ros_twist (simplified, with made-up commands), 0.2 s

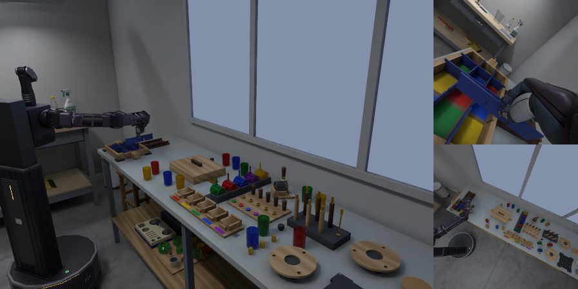R 573 -329 114, 5 7 -100, 61 79 9, 0, tips 12 35 104, 20 44 106, 5 45 105, -8 33 49, -17 30 48. Base. Camera -1179 -1616 732, 88 35 -31, 37 -93 -2

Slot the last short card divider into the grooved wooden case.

twist: {linear: {x: -0.008, y: 0.001, z: 0.005}, angular: {x: 0.00, y: 0.00, z: 0.00}}
gripper: {position: 0.000}
thumb: {thumb_x: 0.000, thumb_y: 0.000, thumb_z: 0.000}
index: {index_x: 0.000, index_y: 0.000, index_z: 0.000}
middle: {middle_x: 0.000, middle_y: 0.000, middle_z: 0.000}
ring: {ring_x: 0.000, ring_y: 0.000, ring_z: 0.000}
little: {little_x: 0.000, little_y: 0.000, little_z: 0.000}
cmd_vel: {linear: {x: -0.235, y: -0.035}, angular: {z: 0.28}}
